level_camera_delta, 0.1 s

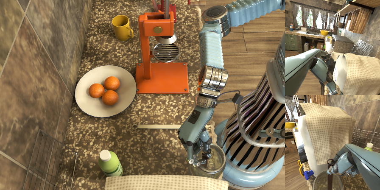R 129 780 254, 44 79 -43, -76 8 -64, 0, tips 18 73 126, 19 93 127, 7 68 66, -10 65 57, -22 62 50. L 240 568 171, -74 67 5, -2 -9 100, 108, tips 16 -23 126, 25 -155 127, 7 -155 127, -11 -156 122, -28 -156 103. Camera 983, -6 85 53, 100 7 0

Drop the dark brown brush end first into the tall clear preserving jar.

R500502499500500500500t500500500i500499499m500500500r500500500l501500500 L500500500
